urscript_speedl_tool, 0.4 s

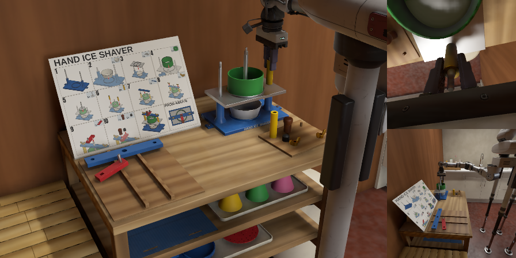R 238 573 1497, 0 100 -1, -46 1 89, 21. Camera 740, -1 47 88, 100 2 0

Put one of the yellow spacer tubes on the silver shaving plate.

speedl(in_tool([0.000, 0.000, 0.007, -0.02, -0.01, 0.00]), a=5)
rq_move(172)
